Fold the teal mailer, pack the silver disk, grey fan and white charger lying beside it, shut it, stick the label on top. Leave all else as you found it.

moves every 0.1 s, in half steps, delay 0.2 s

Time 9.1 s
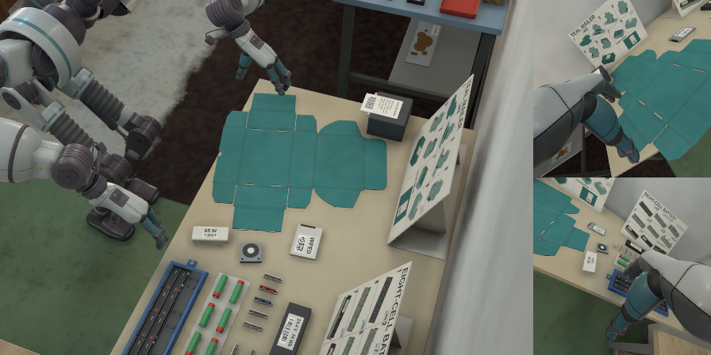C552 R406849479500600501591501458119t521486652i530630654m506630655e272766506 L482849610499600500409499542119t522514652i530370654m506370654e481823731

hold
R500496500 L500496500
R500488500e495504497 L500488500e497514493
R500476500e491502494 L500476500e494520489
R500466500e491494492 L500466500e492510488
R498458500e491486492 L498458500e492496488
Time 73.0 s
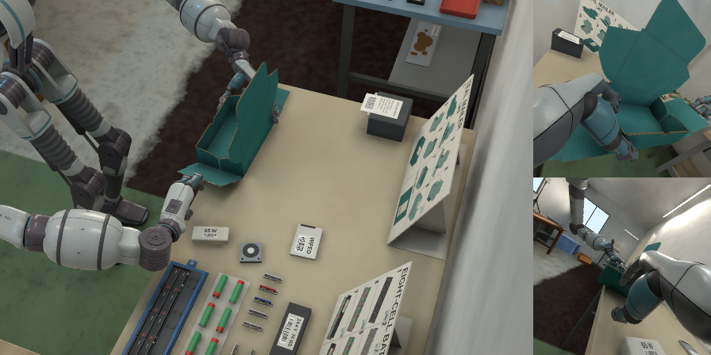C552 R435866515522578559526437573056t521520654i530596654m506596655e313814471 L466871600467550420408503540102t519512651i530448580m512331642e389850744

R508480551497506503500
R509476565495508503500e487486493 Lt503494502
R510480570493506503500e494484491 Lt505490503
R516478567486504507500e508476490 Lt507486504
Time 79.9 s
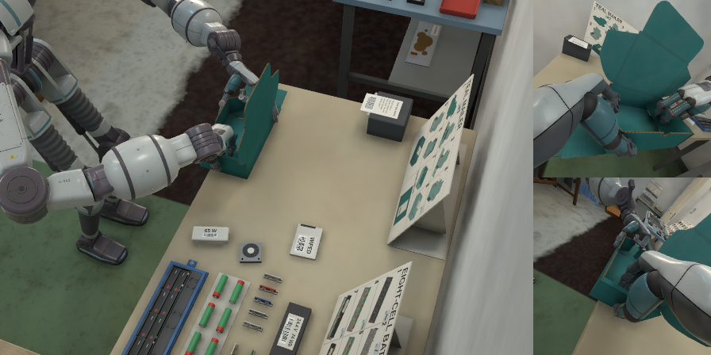C552 R453871555502600505534494594038t522529653i530586654m506588654e347806475 L466871599477550416404505529091t519504653i530448580m507336645e382855741

R499508494493500503500t500503500i500496499m500497500
R499506494t500503500i500495499m500497500
R499506496496500501500t500504499i500495499
R499504496t500504499i500495499m500497499
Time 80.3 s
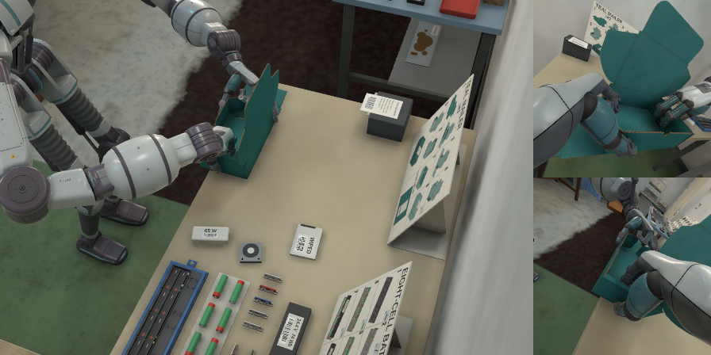C552 R452872553500600501535499594031t522532653i530583654m506585654e348806475 L466871599477550416404505529091t519503653i530448580m507336645e382855741

Rt500505499i500495499m500497499
R500500498t500504499i500494499
R500498500t500504499i500494499m500498500
Rt500504499i500494499m500497500
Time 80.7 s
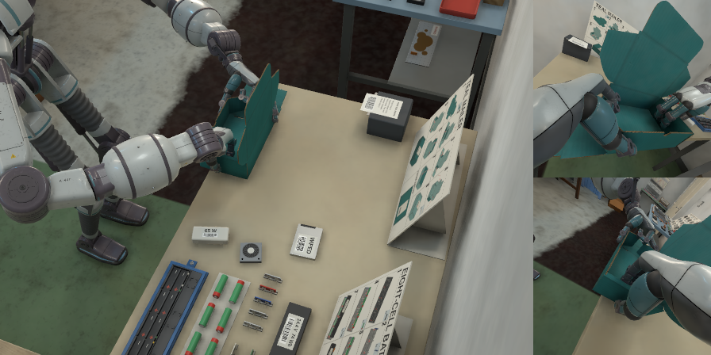C552 R452873553500600500535500594023t522537652i530580654m506581653e348806475 L466871599477550416404505529091t520504653i530448580m507336645e382855741

Rt500505500i500493499
Rt500505499i499493498m500497499
Rt500507499i499492498m500497500 L500504500501500504500
Rt501508498i500491498m500496500
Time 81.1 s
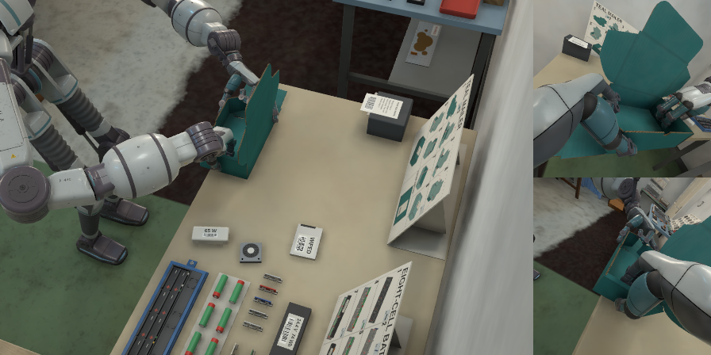C552 R452873553500600500535500594016t522541651i530577654m506578653e348805475 L466871599477550416404505529091t520504653i530448580m507336645e382855741

Rt501508498m500497500
Rt501510497i500492498m500496499
Rt501511497i500492498m500497499
Rt501512497m500497499
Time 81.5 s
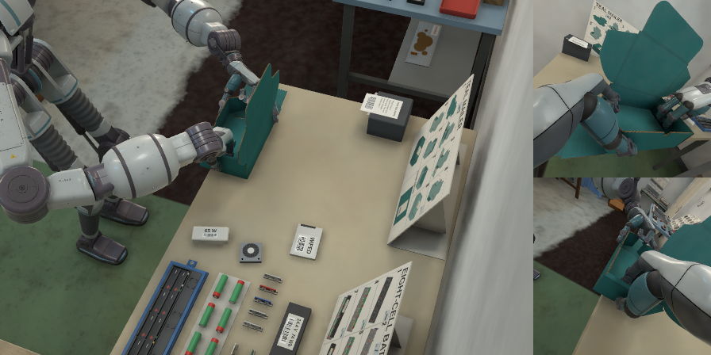C552 R452872552500600500535500594009t522543651i530572653m506574653e348805475 L466871599477550417404504529091t520504653i530448580m507336645e382855741

Rt501513496i500492497m500497499
Rt501514496i499491497
R502498502t501515495m500497500
R502496502t501516495i499490497
R502494502t502518494i500488496m500496499
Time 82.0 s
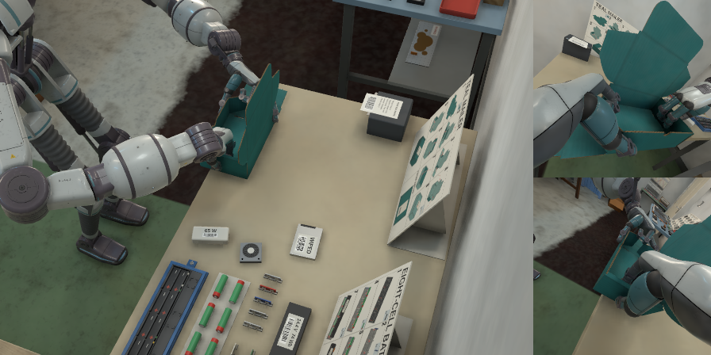C552 R452872552500600500535500594005t522545651i530570653m506571652e348805475 L466871599477550417404504529091t520504653i530448580m507336645e382855741

Rt502519493i500487495m500495498
Rt502521493i500486495m500494498
Rt502521492
Rt502522492i499485495m501494498
Rt502523491i499485494
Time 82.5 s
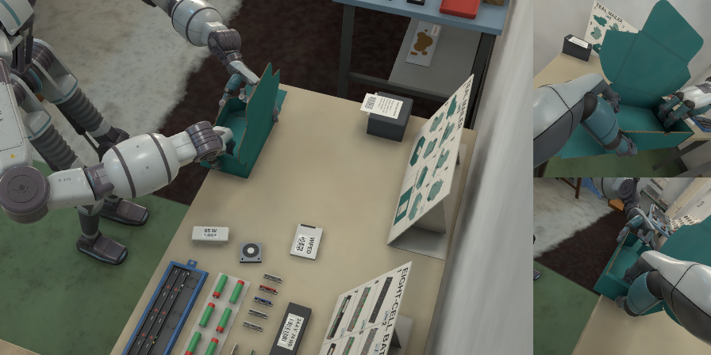C552 R452872552500600500535500594004t522546652i530569654m506570653e348805474 L466871599477550417404504529091t520503653i530448580m507336645e382855741

Rt503524490i499484493m501493497
hold
Rt503526490i499484493
Rt503527489i499483493
hold
Rt503529488i500482492m500492496
R502504500
R502506502t503530487i499481492
R500506502t503531486i498480491m500491496
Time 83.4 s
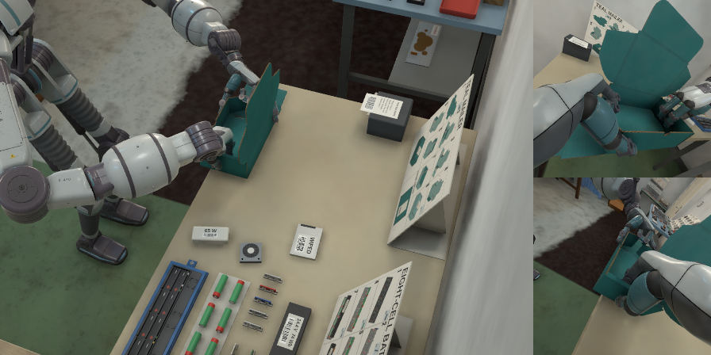C552 R452872552500600500535500594003t522546652i531569654m506570653e348805474 L466871599477550417404504529091t520503653i530448580m507336645e382855741

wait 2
Rt502524491i498485494m501493497
Rt501508497i499495498m500498499
R502504502t500499500i500501500m500501500
hold
Ri501501500m500501500
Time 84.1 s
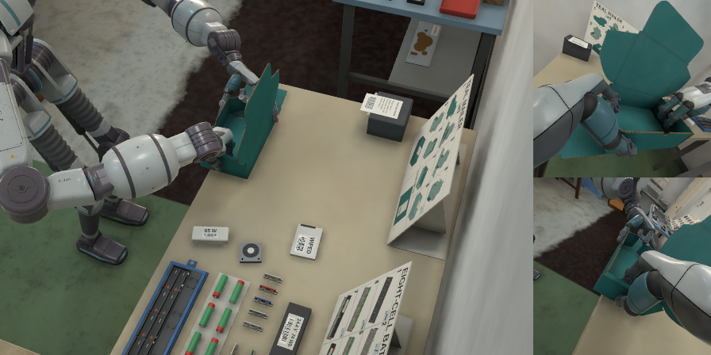C552 R452872552500600500535500594004t522545652i530569654m506570653e348805475 L466871599477550417404505529091t519503653i530448580m507336645e382855741

Rt500501500i500501500m500501500
Rt500499500i500503500m500503500
Rt500499499m500503500
R500502498m500503500
